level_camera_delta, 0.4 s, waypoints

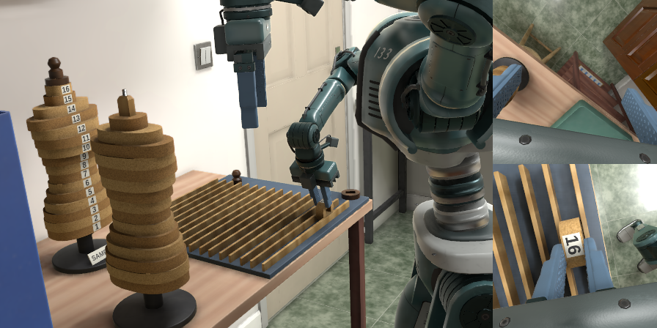R 150 587 1463, 21 93 29, 81 -1 -58, 21. L -3 186 819, 0 100 0, -12 0 -99, 110. Base. Camera 654, -2 31 95, 100 8 0

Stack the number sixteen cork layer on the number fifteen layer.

R482425478481515498479 L500500500
